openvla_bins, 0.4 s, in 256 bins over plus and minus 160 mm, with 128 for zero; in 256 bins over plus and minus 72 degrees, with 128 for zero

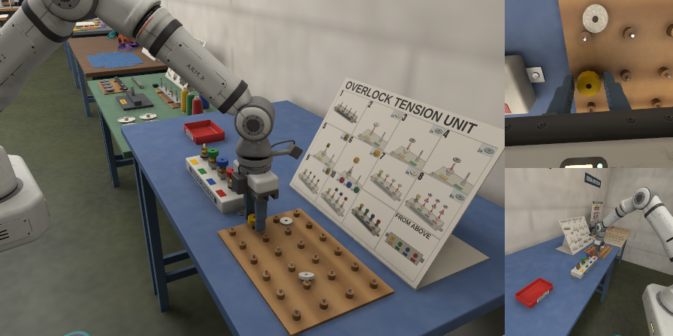R 5 108 843, 0 90 44, 45 39 -80, 38. Camera 497, -1 -90 -44

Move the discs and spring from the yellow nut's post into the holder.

128 122 125 128 128 128 88
